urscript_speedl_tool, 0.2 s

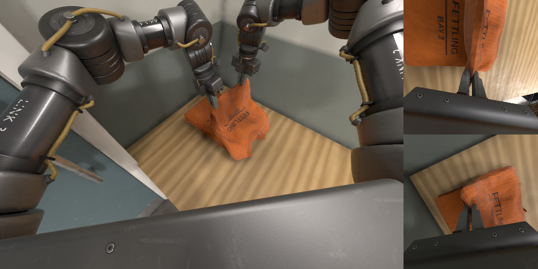R 186 404 567, 7 99 8, 66 2 -75, 7. L 52 405 417, 31 94 -13, 63 -31 -72, 7. Base. Head -8 56. Camera 619, 0 83 56, 100 0 0

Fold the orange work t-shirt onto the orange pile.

speedl(in_tool([-0.006, -0.017, 0.016, 0.02, 0.02, 0.00]), a=5) # right
rq_move(242) # right
speedl(in_tool([-0.005, -0.022, 0.013, 0.05, 0.00, 0.01]), a=5) # left
rq_move(244) # left
set_base([0.000, 0.000, 0.00])
set_head([0.00, 0.00])
